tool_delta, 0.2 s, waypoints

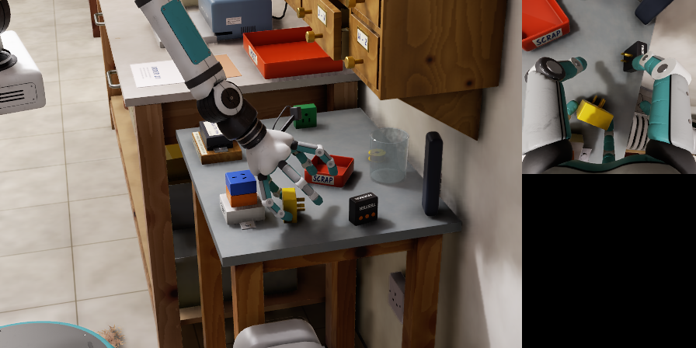R 65 810 1527, 64 77 2, -22 20 -95, 112, tips 0 -63 147, 62 -20 147, 38 52 147, -38 52 147, -61 -20 147. Base. Camera 872, -1 45 89, 100 3 0

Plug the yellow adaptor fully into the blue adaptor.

R498501500500500500491t500505500i496501500m497497500r503496500l504502500 B500500500
